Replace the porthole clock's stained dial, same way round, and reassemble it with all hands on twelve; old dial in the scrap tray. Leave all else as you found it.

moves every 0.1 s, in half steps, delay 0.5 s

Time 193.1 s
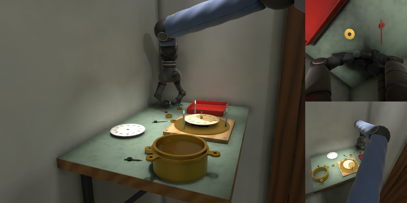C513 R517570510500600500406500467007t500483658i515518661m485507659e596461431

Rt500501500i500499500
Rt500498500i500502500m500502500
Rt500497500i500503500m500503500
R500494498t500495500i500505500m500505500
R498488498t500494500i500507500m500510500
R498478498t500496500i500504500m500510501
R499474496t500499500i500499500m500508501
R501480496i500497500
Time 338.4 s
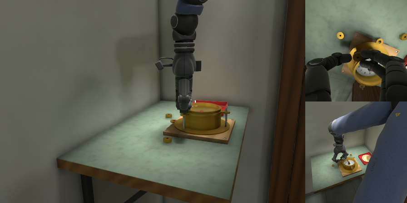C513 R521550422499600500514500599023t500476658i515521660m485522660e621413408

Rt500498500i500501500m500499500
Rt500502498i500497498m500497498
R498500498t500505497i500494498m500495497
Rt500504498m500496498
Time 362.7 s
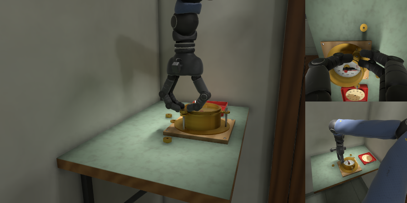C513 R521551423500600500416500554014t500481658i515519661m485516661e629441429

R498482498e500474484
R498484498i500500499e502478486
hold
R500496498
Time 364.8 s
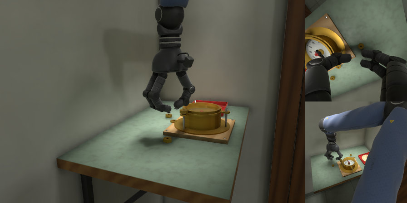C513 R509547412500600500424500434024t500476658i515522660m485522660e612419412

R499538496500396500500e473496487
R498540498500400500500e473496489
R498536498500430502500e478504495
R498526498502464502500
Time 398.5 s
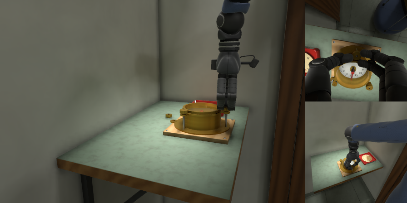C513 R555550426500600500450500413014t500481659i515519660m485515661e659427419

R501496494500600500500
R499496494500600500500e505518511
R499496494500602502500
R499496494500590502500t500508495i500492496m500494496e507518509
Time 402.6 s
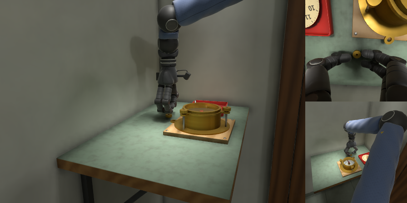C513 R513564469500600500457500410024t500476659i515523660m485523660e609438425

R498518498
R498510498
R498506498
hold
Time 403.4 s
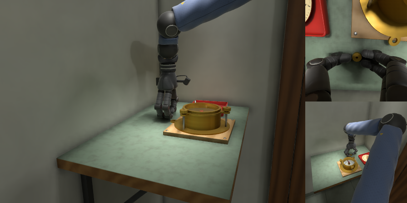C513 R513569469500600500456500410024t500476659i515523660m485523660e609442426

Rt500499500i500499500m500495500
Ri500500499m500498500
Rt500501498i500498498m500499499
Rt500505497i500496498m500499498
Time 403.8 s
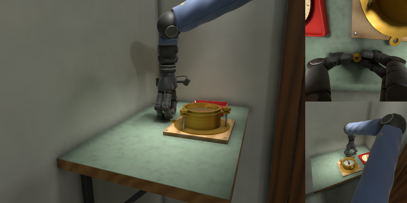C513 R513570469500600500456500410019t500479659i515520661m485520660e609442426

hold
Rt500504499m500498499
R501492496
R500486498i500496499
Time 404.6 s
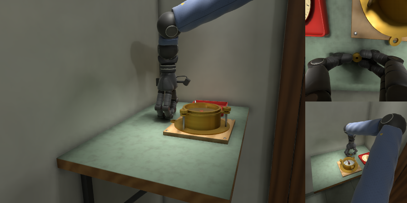C513 R513569469500600500456500410016t500480658i515518660m485517659e609442426

hold
hold
Rt500504498i500496498m500497499
hold
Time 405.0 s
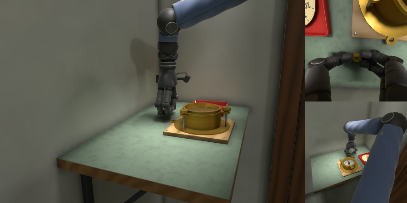C513 R513566469500600500456500410015t500479659i515518660m485517659e609440425

R498494498500496500500i500495498
R501474496500474500500
R501454496500448500500e498474484
R501446496502430500500t500505498e498474484
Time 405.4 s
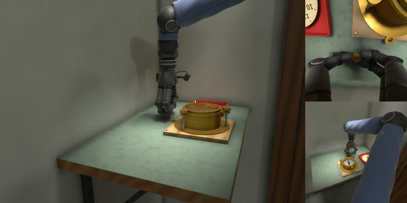C513 R513565469500600500456500410015t500479658i515518660m485517659e609439425

R501454496500422500500m500497499e493470479
R502458496500414500500i500495498
R505458495500406500500t500506497m500496499
R511460489500402500500
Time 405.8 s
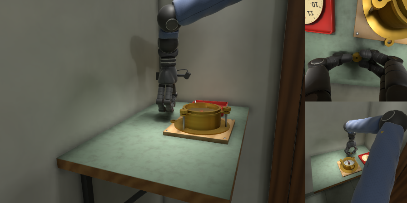C513 R513559469500600500481500402015t500479659i515517660m485517659e610436423

R516464486500402500500e495448459
R520470482500400500500e497448457
R525476479500400500500e499452458
R527480479500402500500
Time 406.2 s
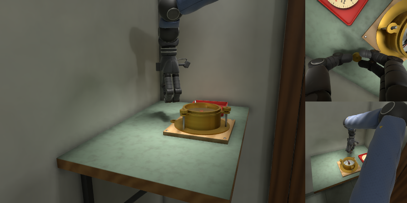C513 R514552469500600500535500406015t500480659i515517660m485516660e609427417

R527482479500400500500
R529484477500400500500
R531486476500400500500
R533488476500400500500
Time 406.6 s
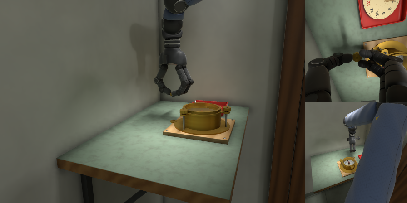C513 R519546465500600500592500461014t500480659i515517660m485516660e609415408

R534488474500400500500e519474478
R536488472500402500500e534482490
R540488471500404500500e539484493
R536488474500426500500e535488494
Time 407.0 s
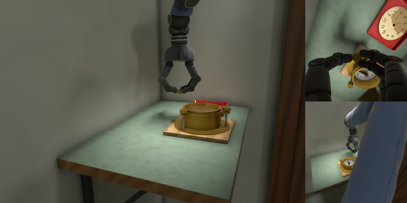C513 R524543462500600500597500524014t500480659i515517660m485516660e610406399

R525488479498458500500e530496504
R514492486498484500500e519502506
Re505506507
R501498496500500498500t500504498i500496498m500498499
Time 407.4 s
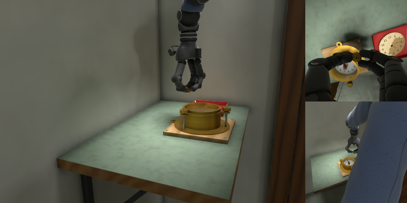C513 R532541456500600501558500582014t500480659i515517660m485516660e616400394

hold
hold
hold
R498498498
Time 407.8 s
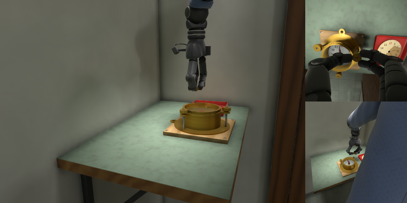C513 R536540454499600500541500591014t500480659i515517660m485516660e621399393

hold
hold
R498498498
R498504498e506514519
R498512500e510522530
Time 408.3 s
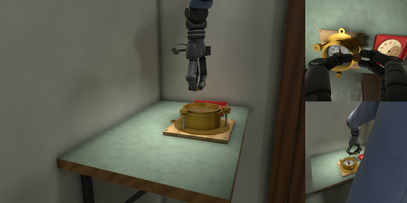C513 R536540453500600500541500591015t500480659i515517660m485516660e620398393

R500524500e515530540
R500530498e515536544
R499526496e515534540
R498516498e510528530
R498508498e509524523
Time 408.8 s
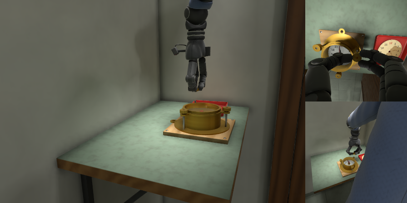C513 R536541454500600500541500591015t500480659i515517660m485516660e621400396

Re509520521
R498500498
R498498498
hold
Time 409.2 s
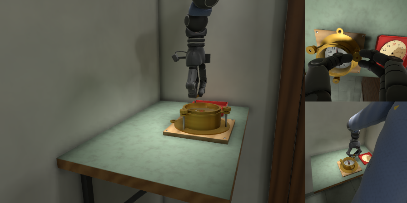C513 R536547454500600500541500591015t500480659i515517660m485516660e625406403

hold
hold
R500500498e505512511
R501502496e510518517
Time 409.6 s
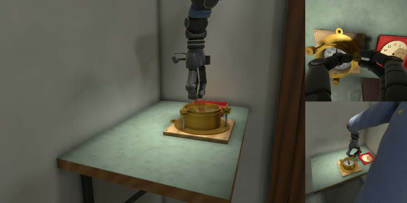C513 R536548454500600500541500591015t500480659i515517660m485516660e626408405

R499502496e511522522
R498502498e509522521
R498504498e509522521
R498504498e509520521
Re504514515
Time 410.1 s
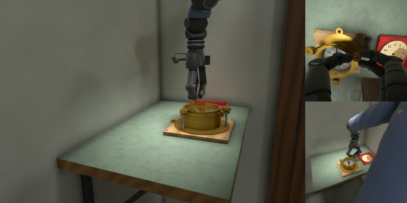C513 R536548454500600500541500591015t500480659i515517660m485516660e627410406

hold
hold
hold
R498498498500498500500t500502499i500498499m500499499e503510508
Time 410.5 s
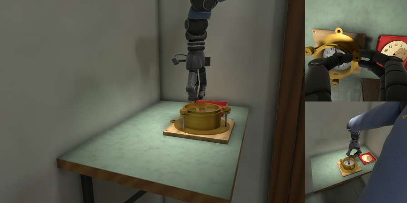C513 R536550453500600500541500591015t500480659i515517660m485516660e629413410

Rt500501500i500499500m500499500e508518515
Rt500498500i500501500m500501500e512522520
Rt500497500i500503500m500503500
Rt500496500i500504500m500504500e504514513
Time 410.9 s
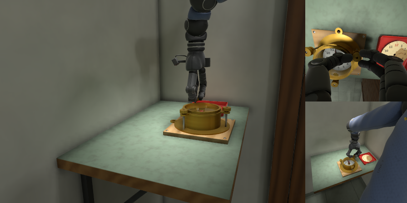C513 R536550453500600500541500591015t500480659i515517660m485516660e630414410

Rt500496500i500505500m500506500
Rt500498500i500504500m500505500
R500500498t500507500i500495500m500495500
Ri500495500m500495500
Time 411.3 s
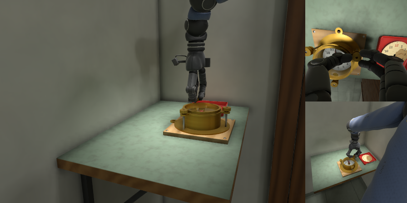C513 R536550454500600500541500591018t500477659i515519660m485518660e632417413

Ri500495500m500495500
Rt500499499i500495500m500495500
Ri500499499m500495500
Rt500501498i500498498m500499499
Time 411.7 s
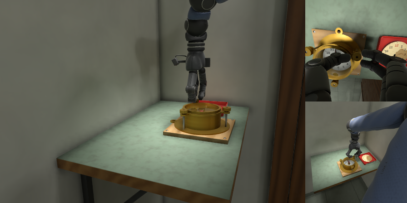C513 R536550453500600500541500591020t500478659i515520660m485520660e632417414

Rt500507497i500495497m500496497
R499498496500506500500t500510495i500492496m500494496
R499496496502540500500t500506497i500494497m500496497
R498496498502578500500
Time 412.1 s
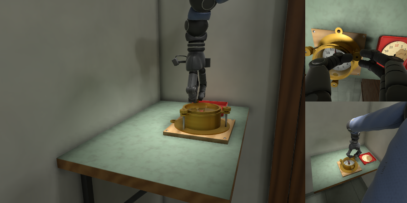C513 R536550454500600500541500591016t500479659i515518661m485516661e632417414

R498496498500598500500m500495497
R498496498500602500500i500493497
R498496498500600500500t500506497m500494497e511532524
R498496498500602500500
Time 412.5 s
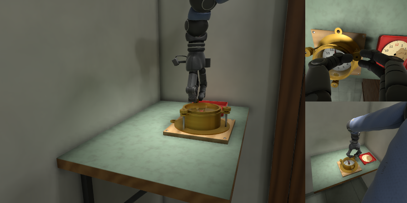C513 R536550454500600500550500586014t500481658i515518660m485516660e633418414

R498496498500602500500m500495497
R500496498500600500500e511534524
R500496498500600500500
R500496498500602500500
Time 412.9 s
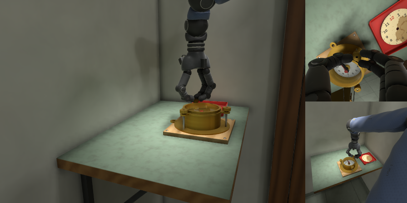C513 R536550454500600500595500532014t500480658i515518660m485516660e636425420

R500496498500602500500e508532519
R500496498500600500500
R500496498500600500500
R500496498500602500500e506530517
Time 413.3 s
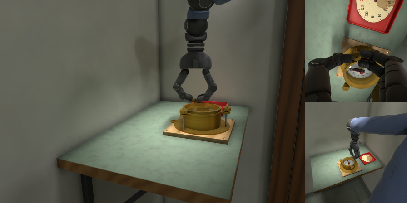C513 R536550454500600500592500460014t500480658i515518661m485516660e638431424

R500496498500602500500
R501496496500602500500e504526515
R501496496500600500500
R501496496500600500500
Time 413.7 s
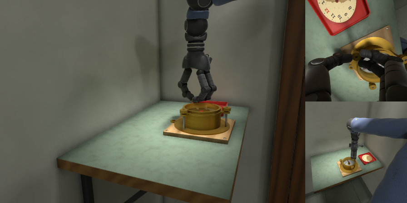C513 R536550454500600500541500409014t500480658i515518661m485516660e640438428

R501496496500600500500e506528513
R501496496500602500500
R501496496500596500500
R501496496500592500500t500506498i500494496e502500500
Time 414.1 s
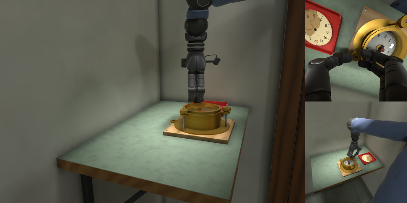C513 R536550454500600500469500405014t500480658i515518661m485516660e642443431

R501496496500592502500e499486494
R499496496500596500500
R499496496500596500500e503518508
R499496496500594500500e500498498
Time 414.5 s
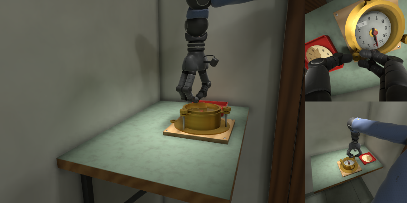C513 R536551454500600500414500449014t500480658i515518661m485516660e642448433

R499496496500594500500e499488494
R499496496500596500500
R499496496500582500500t500503499i500496498m500497498e503512506
R499496496502542500500t500501500i500499500m500499500e500496498
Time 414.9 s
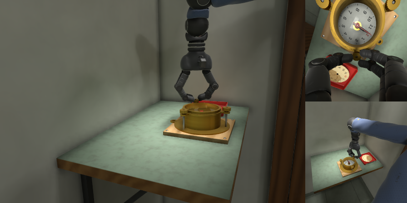C513 R536550454500600500401500514014t500480659i515518661m485516660e643448433

Rt500499500i500501500m500502500e499486494
R498494498500500500500t500497500i500503500m500503500e497482492
R498494498500482500500t500495500i500504500m500504500e497480490
R498494498500444500500t500495500i500505500m500506500
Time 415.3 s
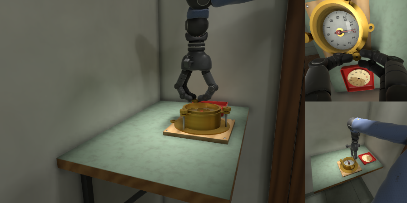C513 R536550454500600499430501572014t500480659i515518661m485516660e643447432

R500494498500412500500e498478488
R500494500500400500500t500499500
R500496500500398500500e494476487
R498496500500400500500i500500499
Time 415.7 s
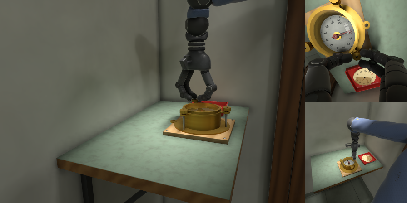C513 R536550454500600500431500573020t500478659i515521661m485519660e642443430

R498498498500398500500e492476487
R498498498500398500500
R496496498500402500500
R498498498502406500500
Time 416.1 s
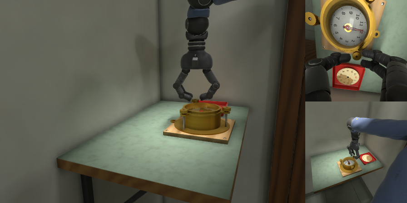C513 R536549454500600500401500513026t500475659i515524661m485523660e641437427

R498496500502410500500
R498496498500406500500
R496498498500400500500
R499498496500398500500e486476482
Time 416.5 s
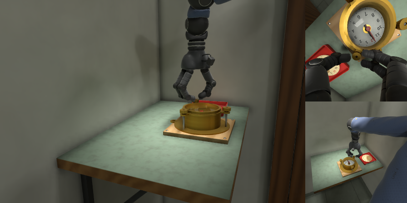C513 R536549454500600500417500444026t500475659i515524660m485524660e639432424

R497496496500398500500
R497496496502398500500
R498498498502400500500e482472480
R501498496500400500500
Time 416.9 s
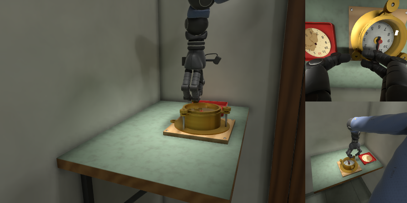C513 R536549454500600500481500402026t500475659i515524660m485524660e638428422

R499496496500398500500
R499498496500400500500e481474477
R498498498502398500500
R499496496502398500500
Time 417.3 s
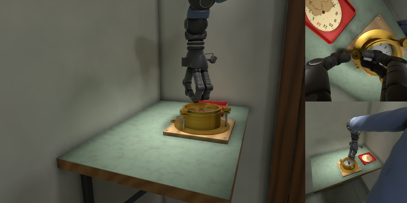C513 R536549454500600500543500410026t500475659i515524660m485524660e634422417

R499496496500400500500e477474473
R501498496500400500500
R501498496500398500500
R501498496500400500500e475474473
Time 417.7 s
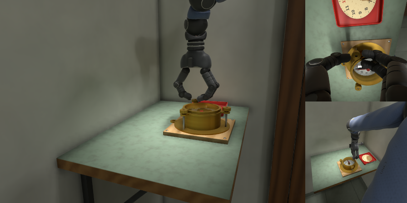C513 R536549454500600500593500463026t500475659i515524660m485524660e630415411

R501498496500400500500
R501498496500398500500
R500502498500408500500t500505500i500495500m500495500
R500502498500444502500
